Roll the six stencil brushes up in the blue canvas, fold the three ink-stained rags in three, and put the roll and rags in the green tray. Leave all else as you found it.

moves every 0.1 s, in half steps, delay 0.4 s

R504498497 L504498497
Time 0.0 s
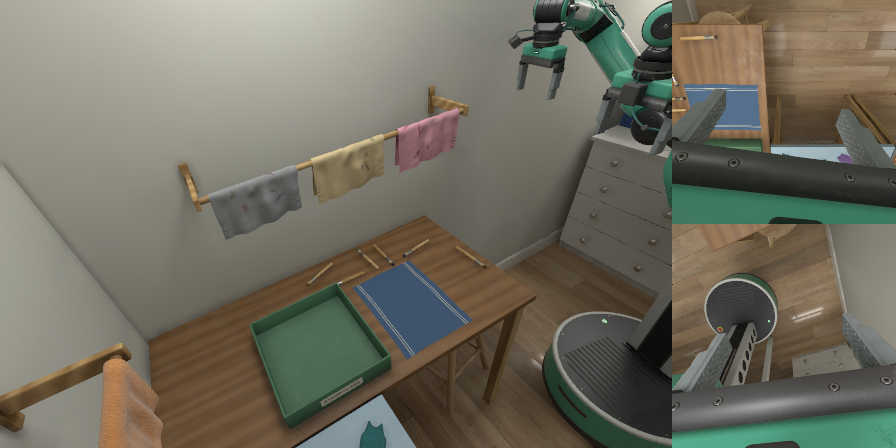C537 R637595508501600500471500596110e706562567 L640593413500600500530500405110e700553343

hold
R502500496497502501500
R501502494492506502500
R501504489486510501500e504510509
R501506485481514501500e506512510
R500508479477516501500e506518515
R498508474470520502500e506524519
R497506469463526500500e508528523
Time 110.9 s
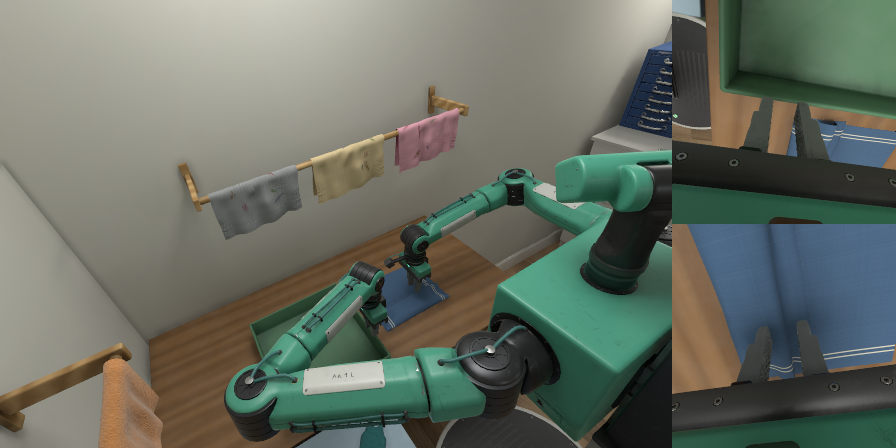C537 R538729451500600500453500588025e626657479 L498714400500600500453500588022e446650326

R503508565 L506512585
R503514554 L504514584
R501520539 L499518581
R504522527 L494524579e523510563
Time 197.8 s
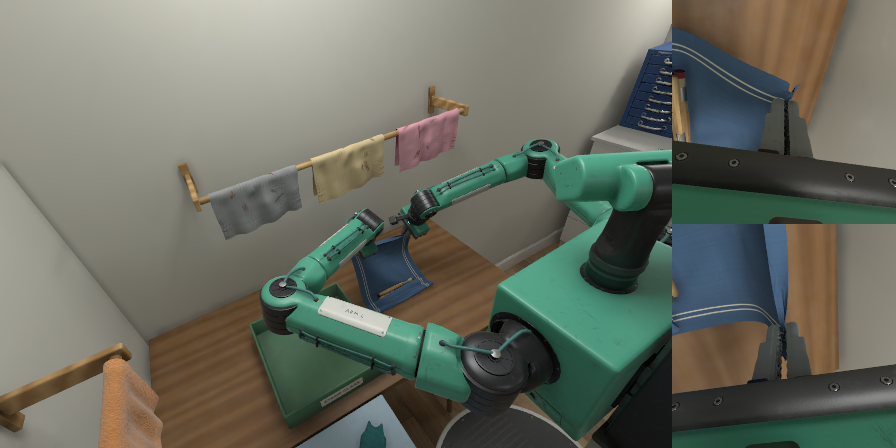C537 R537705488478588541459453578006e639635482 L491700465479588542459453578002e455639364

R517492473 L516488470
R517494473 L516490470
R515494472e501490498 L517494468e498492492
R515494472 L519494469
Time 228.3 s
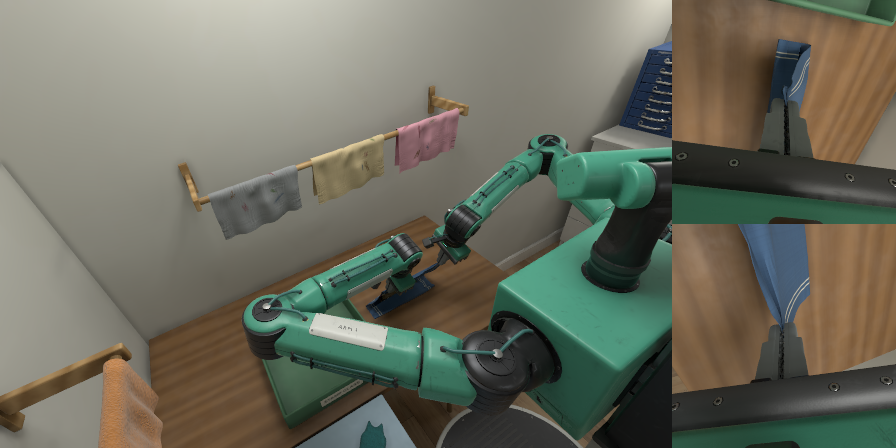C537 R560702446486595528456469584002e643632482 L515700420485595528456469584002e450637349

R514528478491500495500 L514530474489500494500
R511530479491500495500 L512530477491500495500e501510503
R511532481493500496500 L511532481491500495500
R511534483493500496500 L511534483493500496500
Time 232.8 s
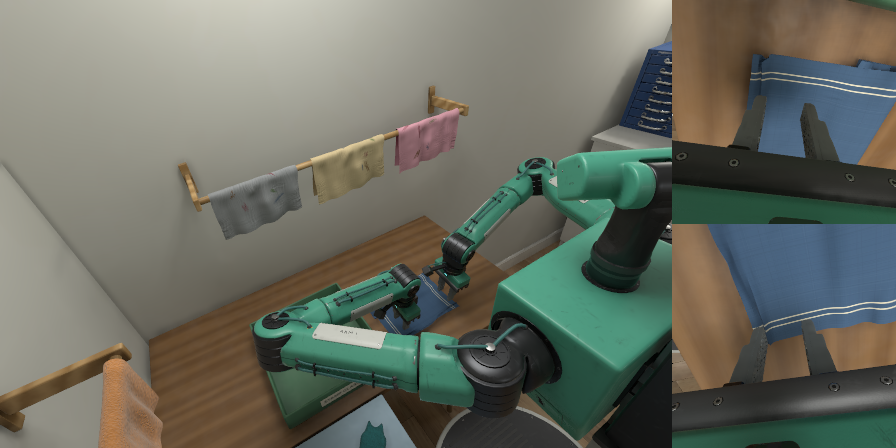C537 R560728437490599505454491588046e641652483 L521728414501599511453490588046e450652351

R460492524488498509500 L495492547499502486500
R462496523491500509506 L496496545500500487507e505498516
R468500521492500507500e494510499 L497502539501500489500e506504515
R472504521493500508505e496510498 L497504535503500490505e505512512
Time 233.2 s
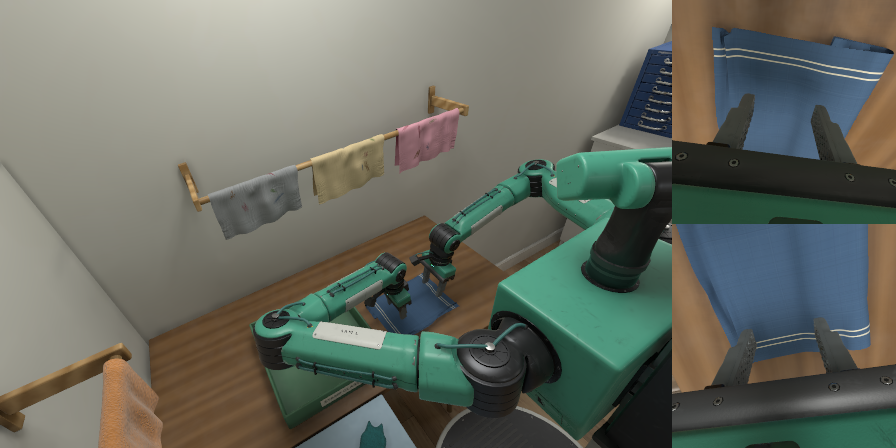C537 R550726442485599496453497588068e641654482 L519726425512599511453496588067e451652353

R474508522495500509500e503514499 L496506532505500491500
R478510520495500509504 L497510530506500494504
R481510519497500510500 L498510529506500494500
R484512516498500508500 L498510524503500495500
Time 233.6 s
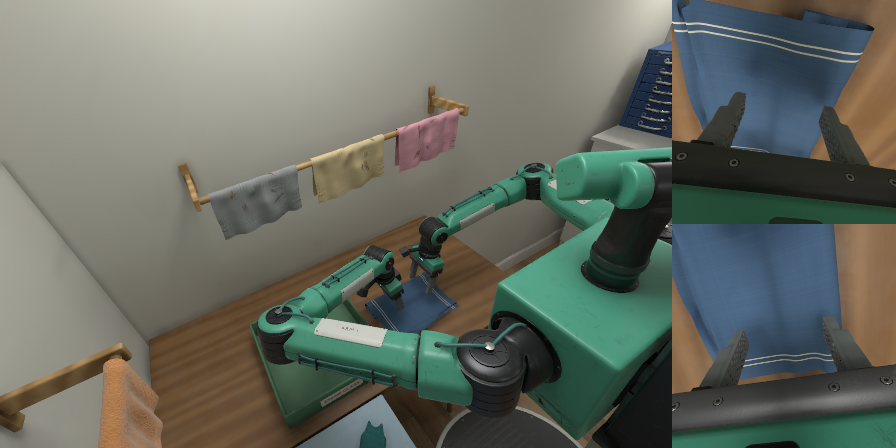C537 R542727448480597489453500588079e640656482 L518727435521597511453500588078e452653356

R490512510 L498512517502500496500
R494514506 L500514509
R500516500 L501514503501500498500
R503516499 L503514499
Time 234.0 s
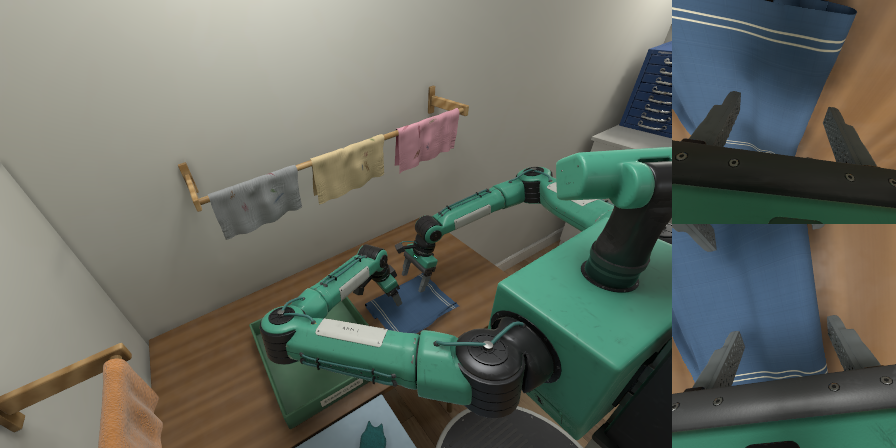C537 R537730452474596486453500588083e640660482 L517729441526596514453500588082e452656358

R503514499 L503516499
R501514498 L501516498
R501516498 L501516498
R503516499 L501514498
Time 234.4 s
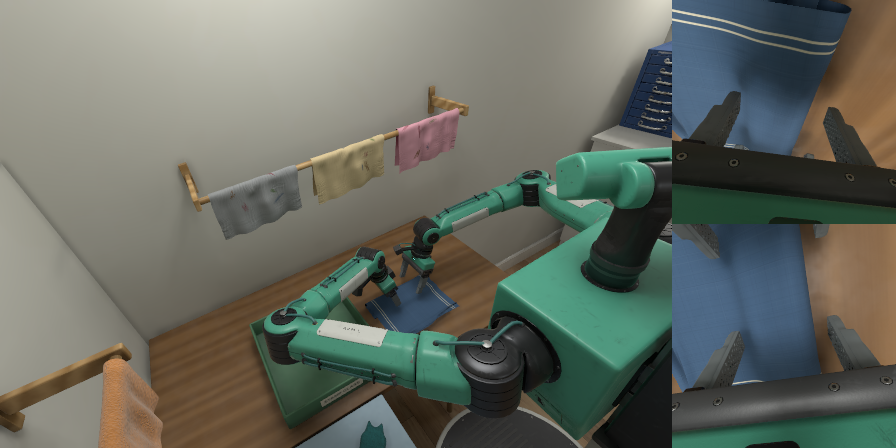C537 R536733453474595486453500588083e640661481 L516732442527595514453500588082e453658358

R503514499499500502500 L501514498
R500512500 L503512499
R500508500 L503508499
hold
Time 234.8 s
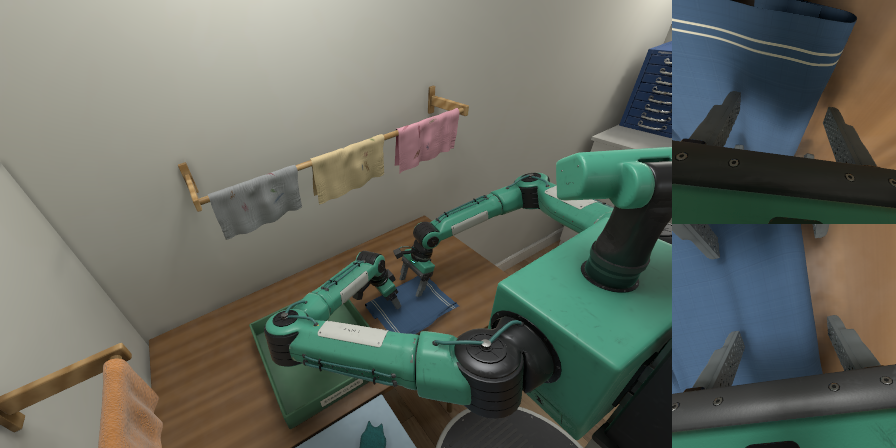C537 R536737453474595486453500588083e640664481 L516737442527595515453500588082e453661359

L501500498
hold
R503498499
hold
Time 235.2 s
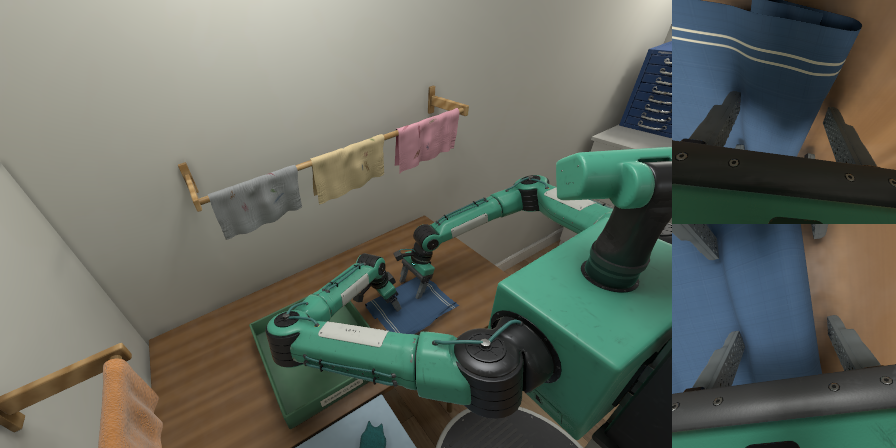C537 R536739453473595485453500588083e640666480 L516739442527595514453500588082e454662359

R503498499500500500495 L503498499502500501495
hold
R501498498500500500495 L501498498500500500495
hold
R501500498500500500496 L500498500500500500495
hold
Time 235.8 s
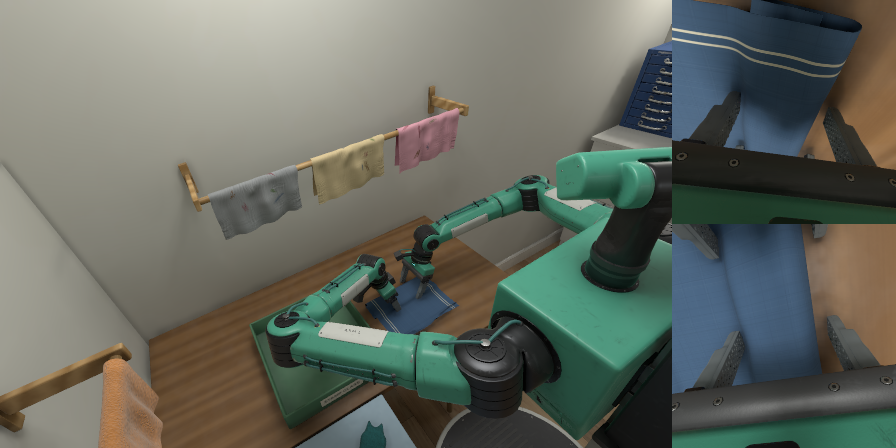C537 R536739453473595485453500588078e640666481 L517739442527595515453499588077e454662359

R503498499500500500495 L503498499500500500495
hold
R503498499502500501495 L503498499500500500495
R501498498
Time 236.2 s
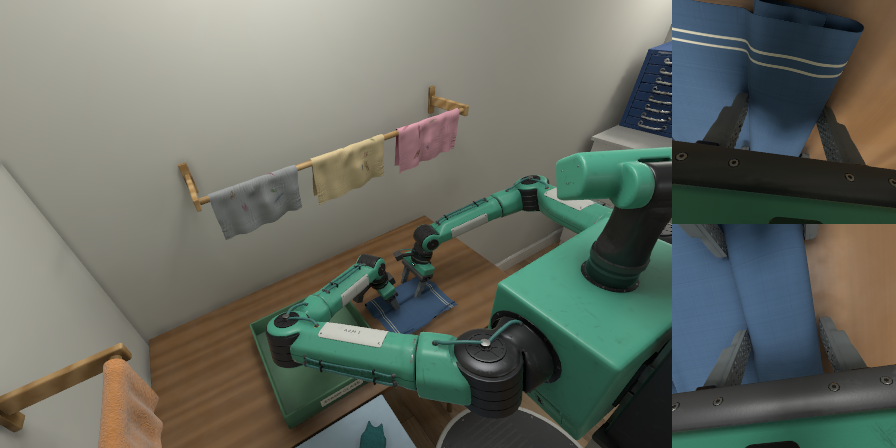C537 R536739453473595485453501588068e640666480 L516739442527595515453500588068e454662358

R501498498500500500497 L501498498500500500497
hold
hold
R502498501500502500495 L503498499499500502495
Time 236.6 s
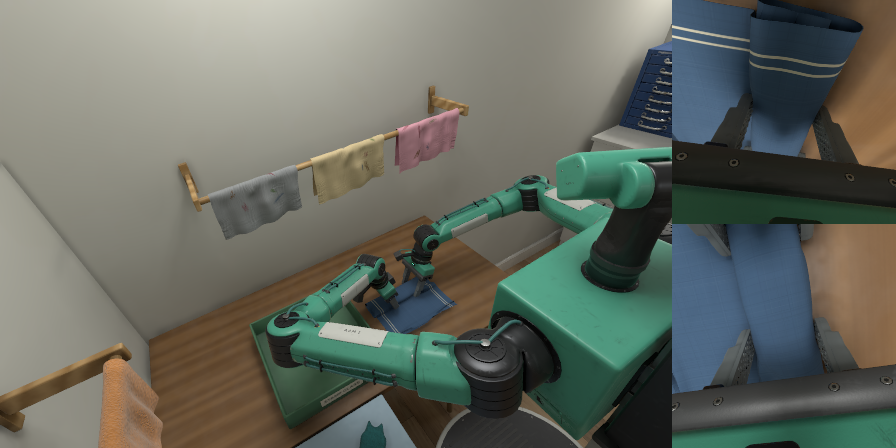C537 R536740453473595486453500588059e640666480 L516739442527595515453500588059e454662359

hold
R502498501500500500505 L504500497500500500505
hold
R500502500502500501505
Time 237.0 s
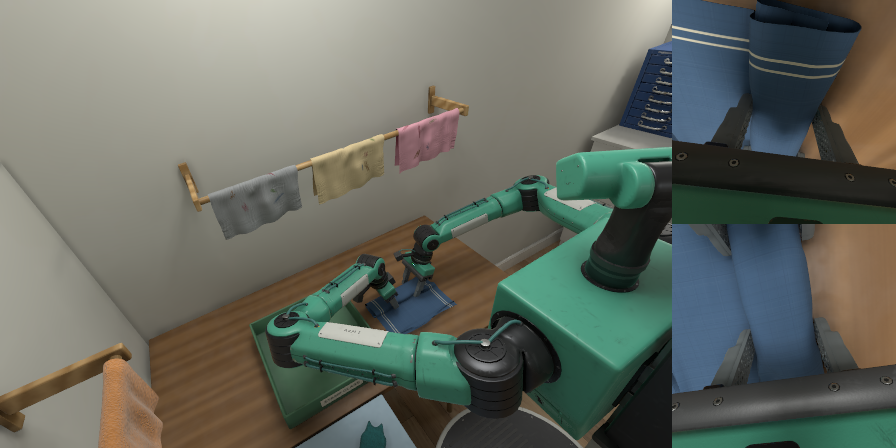C537 R536739453473595485453500588058e640666480 L516739443527595515453500588058e454662359

R500500500 L501498498500502500505
hold
hold
hold
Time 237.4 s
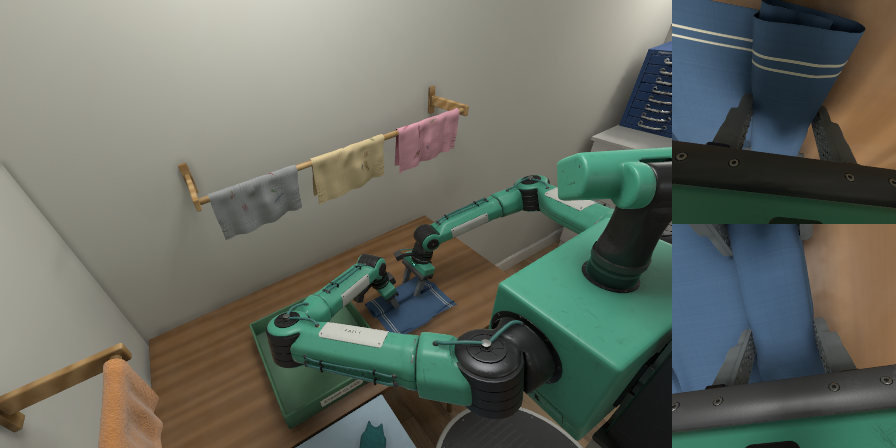C537 R536739453474595485453501588056e640666480 L516739442527595515453500588057e454662359

hold
hold
hold
hold
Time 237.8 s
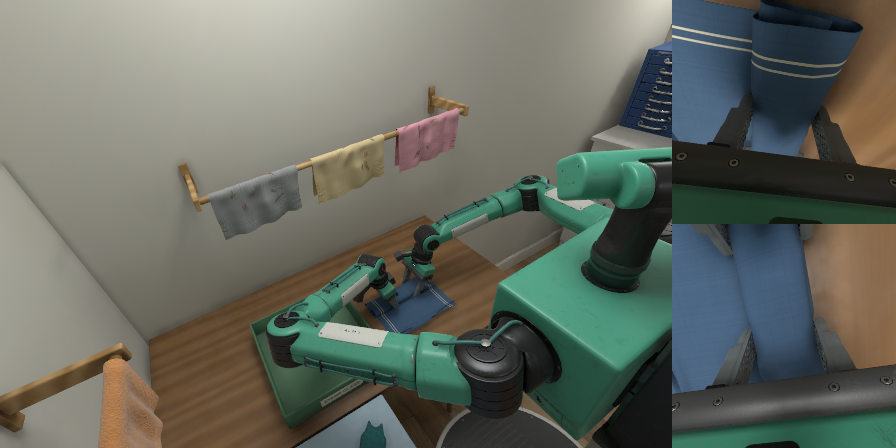C537 R536739453473595486453500588056e640666480 L516739442527595515453499588056e454662359

hold
hold
hold
hold
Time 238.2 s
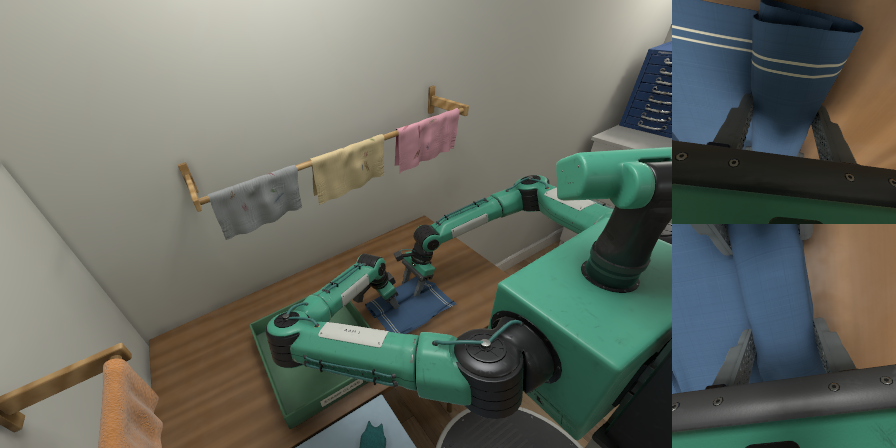C537 R536739453473595486453500588056e640666480 L516739442527595515453500588056e454662359

hold
L503500499500500500505
hold
hold
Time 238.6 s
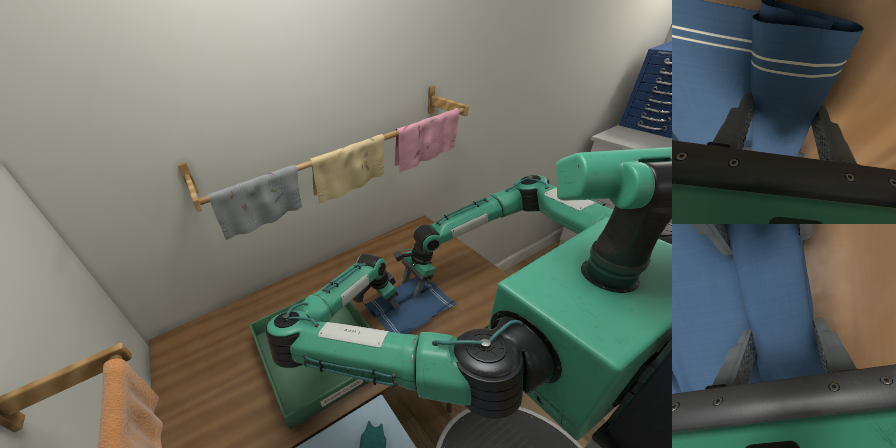C537 R536739453473595486453500588056e640666480 L516739442527595515453500588056e454662359

hold
hold
hold
hold
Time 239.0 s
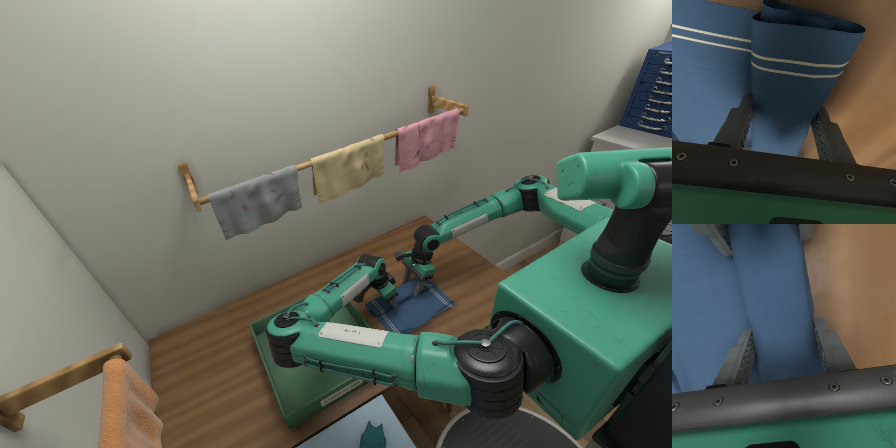C537 R536739453473595486453500588056e640666480 L517739442527595515453500588056e454662359

hold
hold
hold
hold
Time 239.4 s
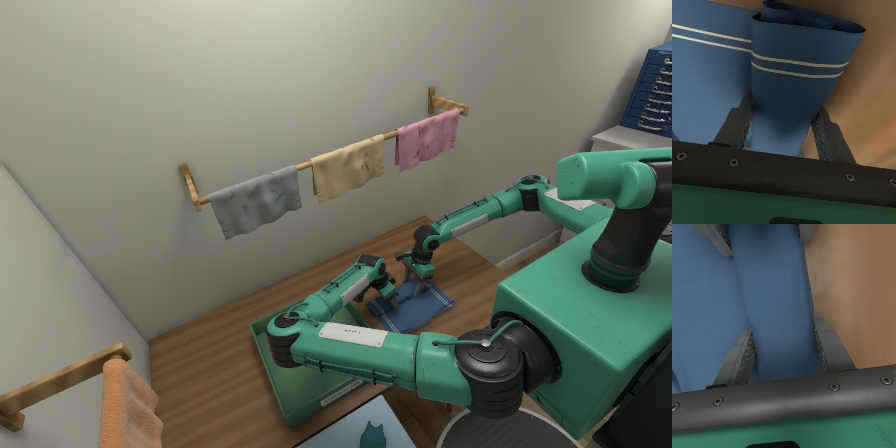C537 R536739453473595486453500588056e640666480 L517739442527595515453500588056e454662359

hold
hold
hold
hold
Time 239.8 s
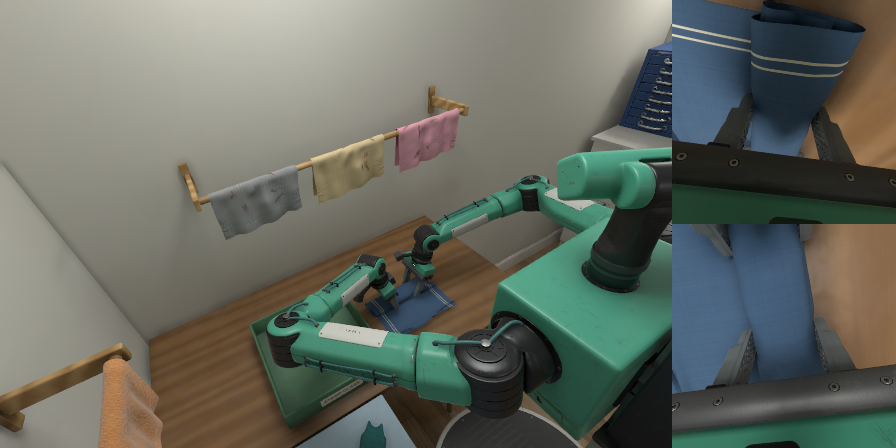C537 R536739453473595486453500588056e640666480 L517739442527595515453500588056e454662359

hold
hold
hold
hold
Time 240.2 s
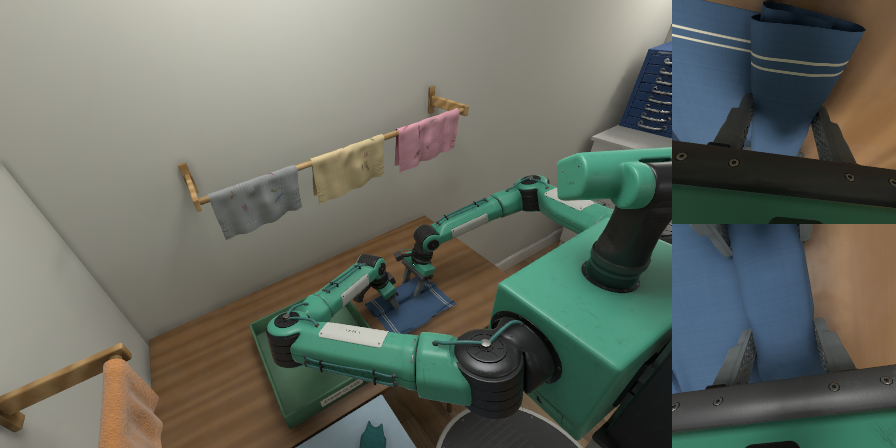C537 R536739453473595486453500588056e640666480 L517739442527595515453500588056e454662359

hold
hold
hold
hold
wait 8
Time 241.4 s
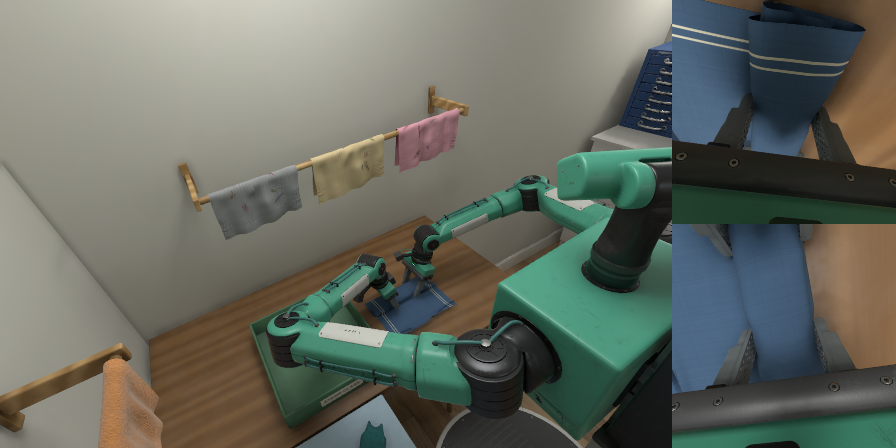C537 R536739453473595486453500588056e640666480 L517739442527595515453500588056e454662359

hold
R502500501500502500510 L500498500502500501510
R502500501500502500507 L500500500502500501507
R500498500
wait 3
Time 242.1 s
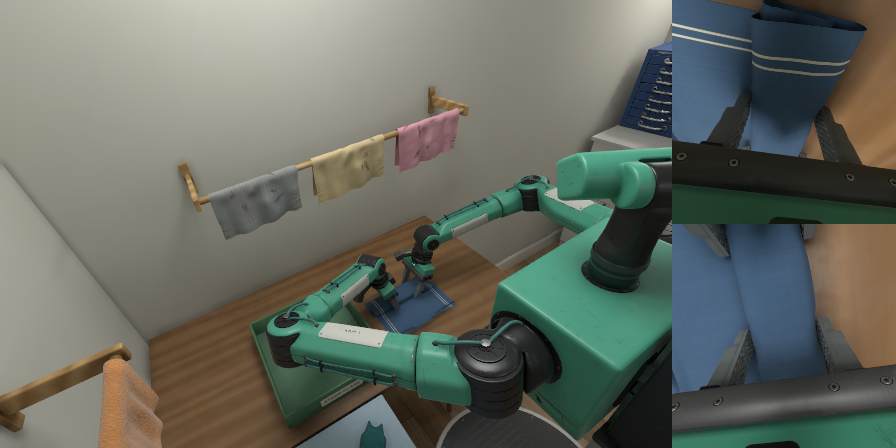C537 R536740453473595486454500589064e640666480 L516739442527595515453499588063e454662359

hold
hold
hold
R503500499
hold
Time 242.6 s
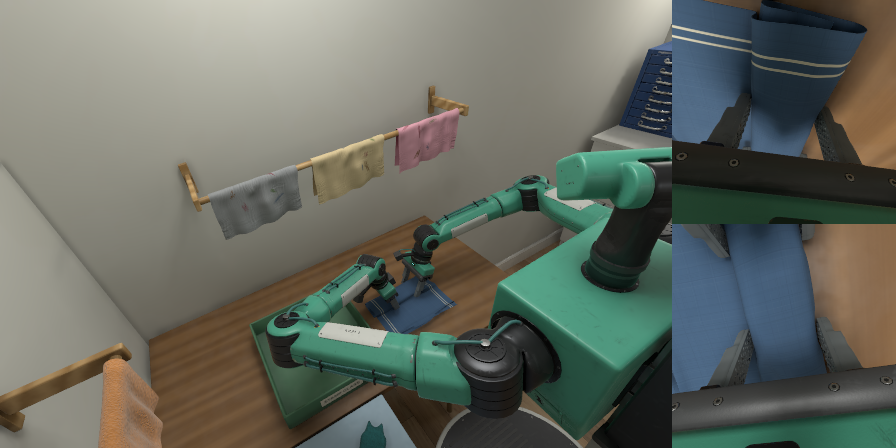C537 R536740453473595486454500589063e640666480 L516739442527595515453499588063e454662358

R501500498 L503500499
R501502498
L501502498
R503502499e497496501 L501502498
R503502499 L501502498
R501496498 L501498498
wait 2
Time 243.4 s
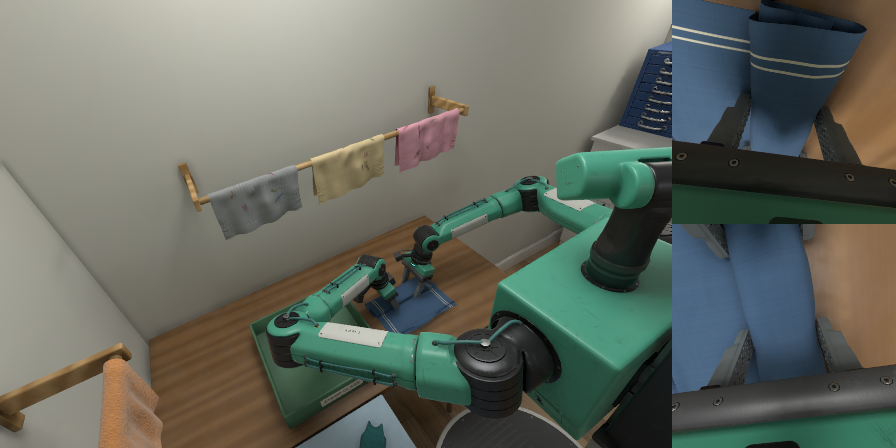C537 R536740453473595486454500589063e640666480 L516740442527595515453499588063e454662359

L503498499
hold
hold
R503498499500500500492 L503498499500500500492
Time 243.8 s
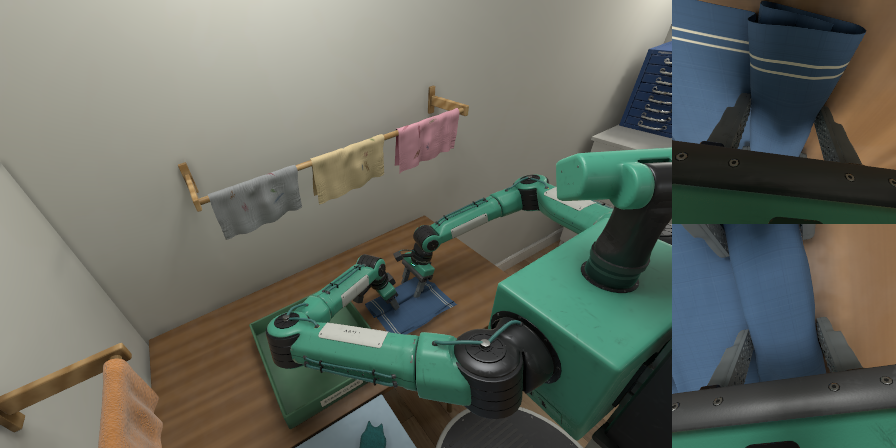C537 R536740453473595486454500589063e639665481 L516740442527595515453499588063e454662358

hold
R503498499500500500492 L501498498500500500492
R502498501500500500492
R498500508
hold
L504500497498502499492
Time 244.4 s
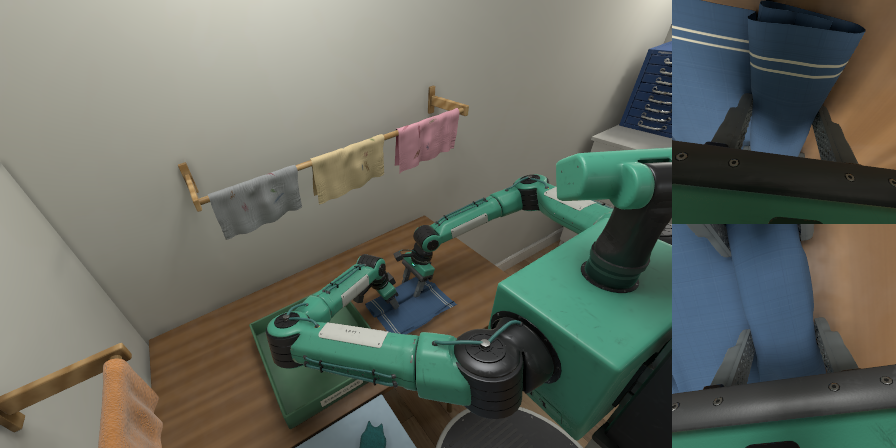C537 R537740452474595485453501588058e639665481 L517739442527595515453499588056e454662358

R502502496502500501492
hold
hold
hold
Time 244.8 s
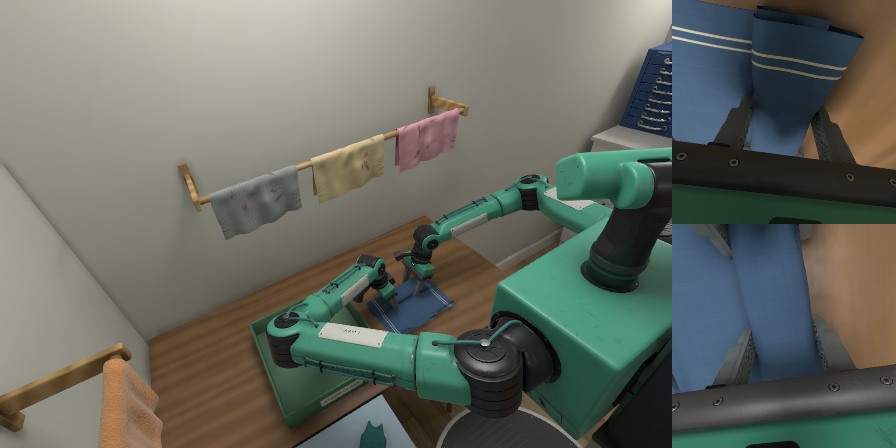C537 R536740453474595485453501588056e639665481 L516739443527595515453499588056e454662359

hold
hold
hold
hold
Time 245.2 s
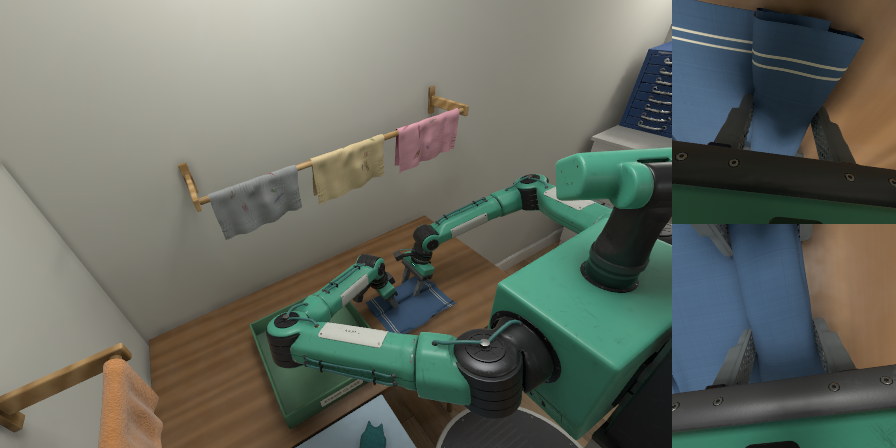C537 R536740453473595486453500588056e639665481 L516739443527595515453499588055e454662359

hold
hold
R501498498500500500500 L501498498500500500500
hold
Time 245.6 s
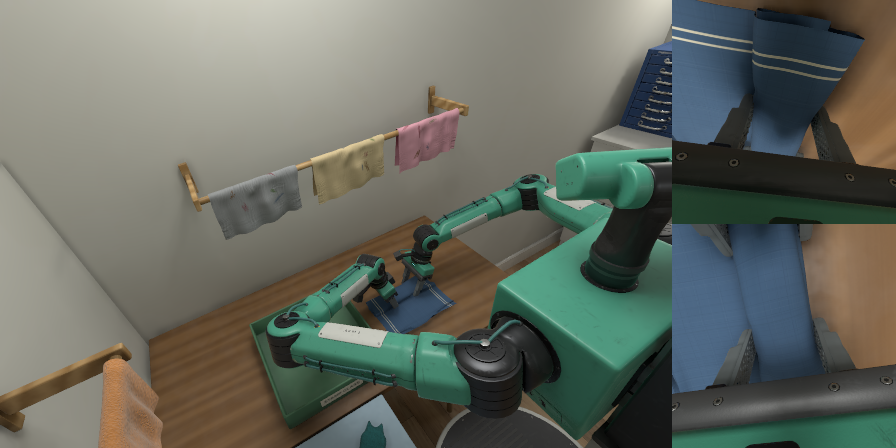C537 R536740453473595486453500588056e639665481 L516739443527595515453499588055e454662359

hold
hold
hold
hold
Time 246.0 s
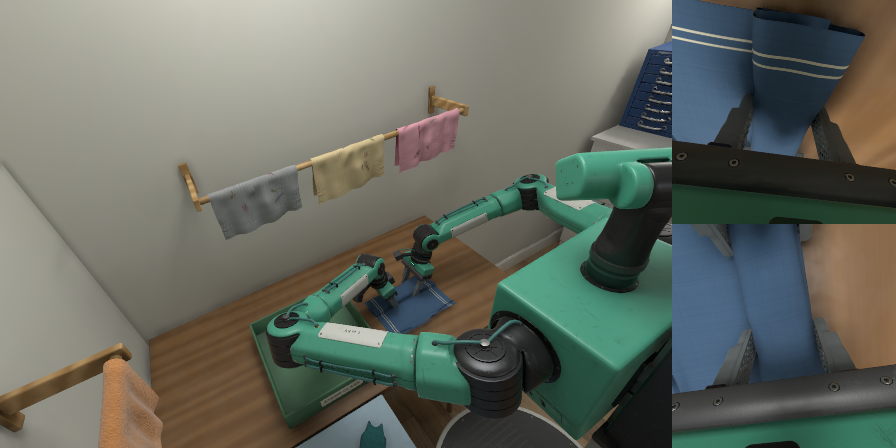C537 R536739454473595486453499588056e639665481 L516739443527595516452499588055e454662358

hold
hold
hold
R502500501500500500510 L503500499500500500510
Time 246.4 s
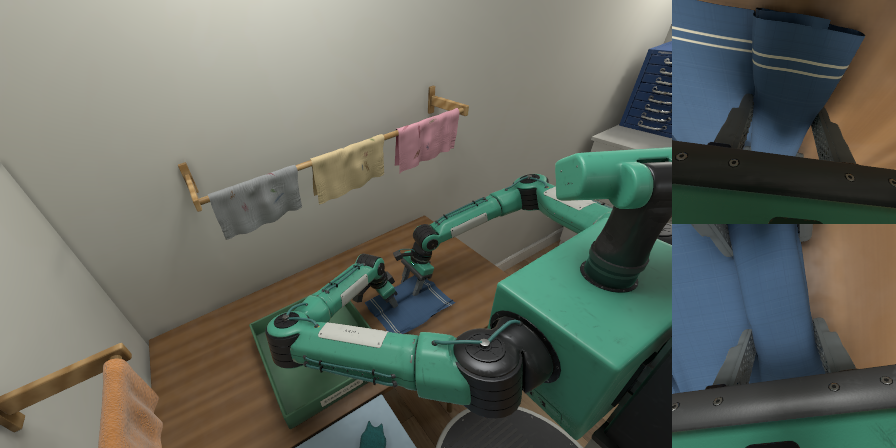C537 R536739454473595487453499588056e639665481 L516739443527595516452499588055e454662358

R503500499500502500500 L504500497499502502509
R504498497500502500512 L503498495499502502512
R505490498 L502490496499502502500
R504482500501500498507 L499482497498500504520
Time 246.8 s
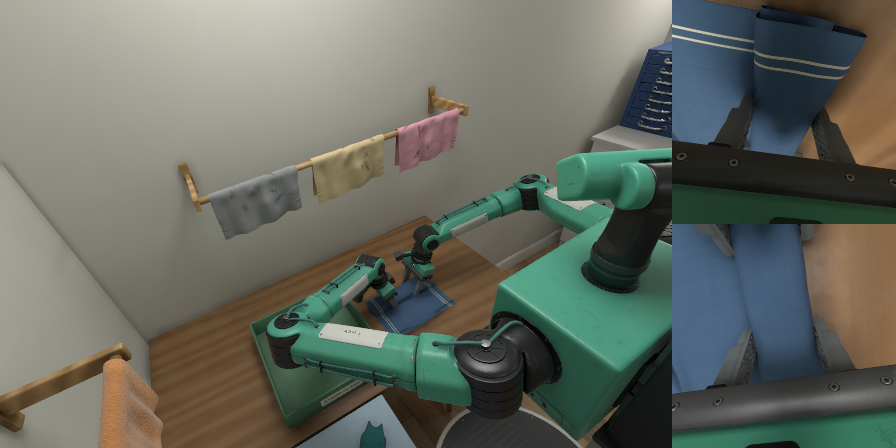C537 R536739453473595486453500588058e639665481 L516739443527595516452499588060e454662358

R506474501502500496500 L499474497498500504500
R506468501502500496506 L497468496497500505506
R505464503503500495500 L496466495497500505500
R509466505503500495504 L495468497496502507504
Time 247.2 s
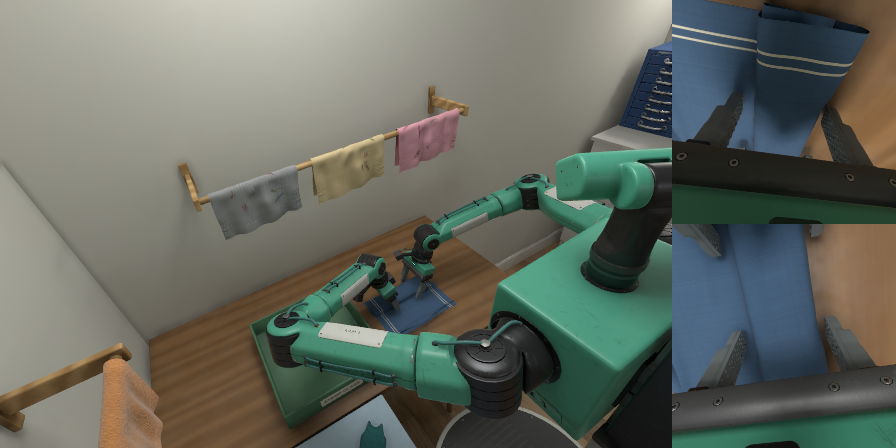C537 R537738453473595486454500589085e640665481 L516738442526595514453500588085e454662359

R515474506502500492500 L488474493495502509500
R521482511507500488500 L482480490493500512500
R530490516509500484500 L472490485491500516500
R538498518511500481500 L465498481489500519500
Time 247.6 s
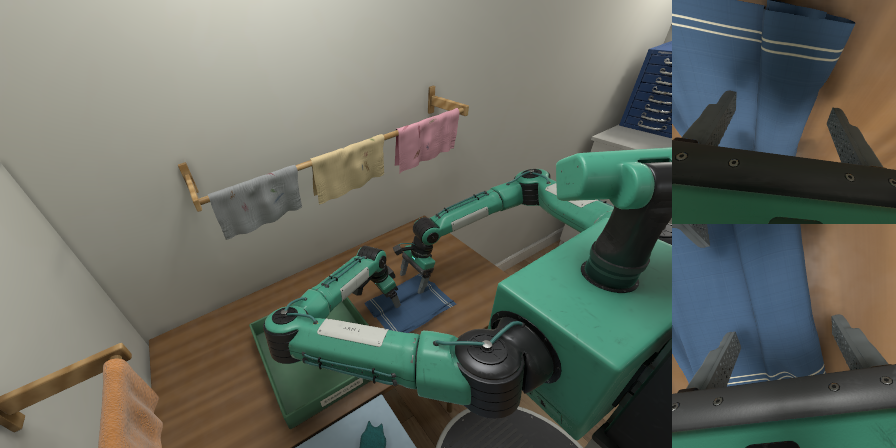C537 R538731454477597488453500589095e639659482 L515731442522597512454500589094e453657359

R541502520511500481500e493476501 L463500480489500521500e503482511
R536502517510500482500 L468502483489500519500e503484511
R526500514508500486500 L477500488492500514500e502490508
R517500507505500491500 L487500491495500509500e502496505
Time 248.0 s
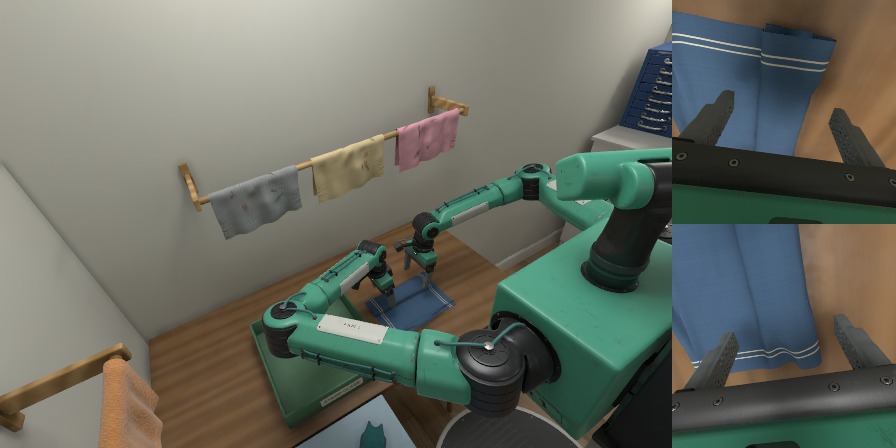C537 R544729458489599494454500589095e639655482 L509729439511599505454500589094e453654360

R508498502 Le502494505
L501498498
hold
hold
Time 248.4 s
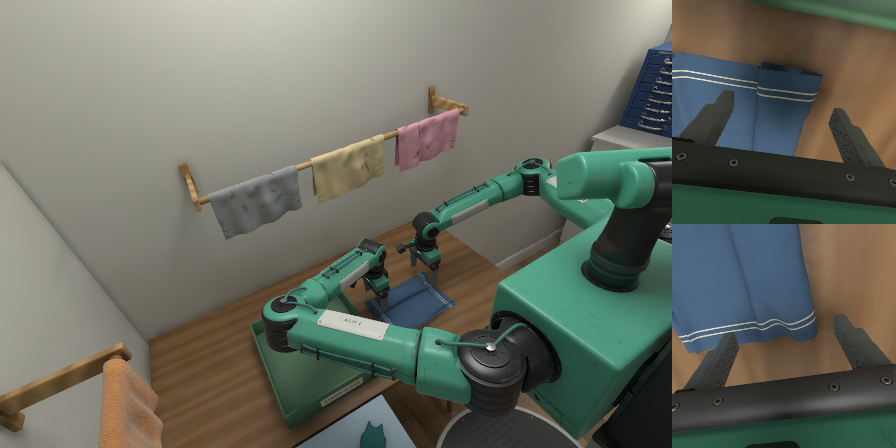C537 R549729461499600499453500589095e638651482 L503729436501600500454500589094e453651361

R503504499 L500502500
R503508499500500500497 L500506500500500500497
R500514500 L502512501
R501518498 L502518501502498501500
R503522499 L502522501
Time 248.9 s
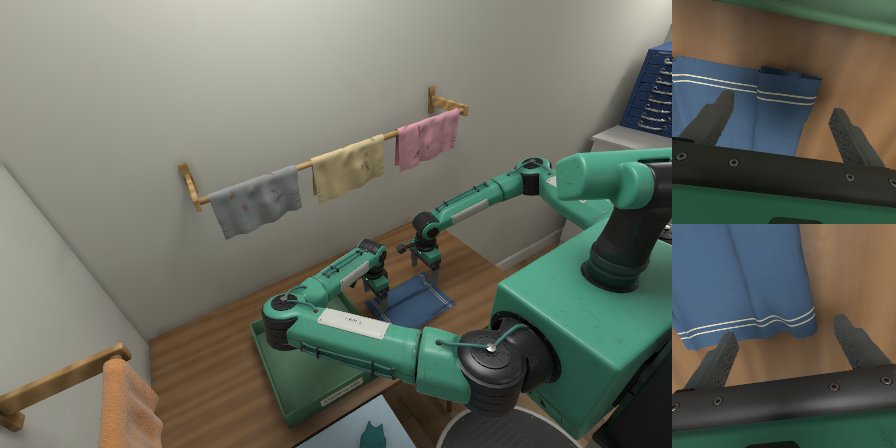C537 R550729461500600500453500589095e638651482 L503729436500600499454501589094e453650361

R503522499 L501522503
R501520498 L501518503501500498500
R501516498501500498497 L500516500
R501514498 L501514498
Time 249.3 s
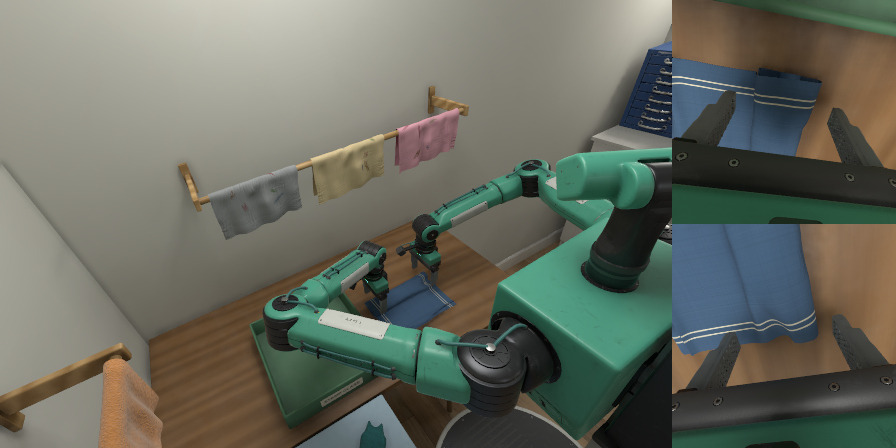C537 R550733461500600500453500589092e638654482 L503733436499600500453500588091e454652362

R501512498 L501512498
R503510499 L503510499
R503510499 L503508499
R502508501 L501506498
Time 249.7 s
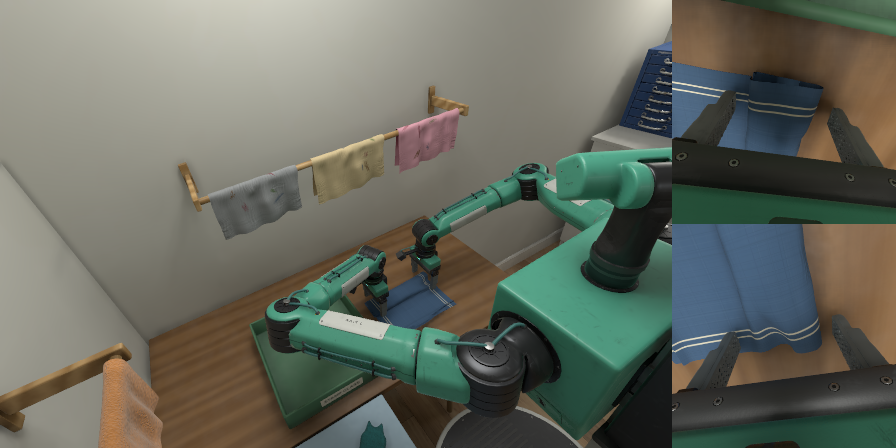C537 R550737461500600500453500589089e637656482 L502737437500600500453500588091e454654362

hold
L500500500
hold
L503498499
